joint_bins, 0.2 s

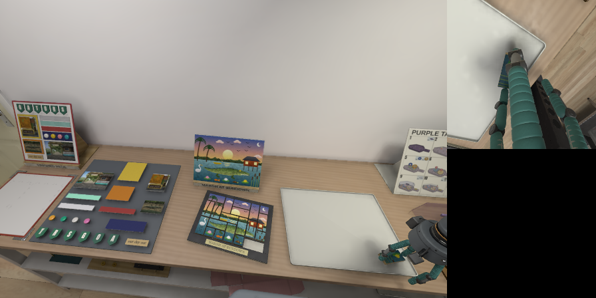R joints 93 -54 34 115 -9 36 -33, 319 -372 54, 0 0 -100, -26 -97 0, 84. Torso joints 776. Base. Camera 23 177 776, 73 8 -67, 11 -99 0

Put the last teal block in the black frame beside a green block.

123 110 110 149 128 126 108 161 128 128 128 128
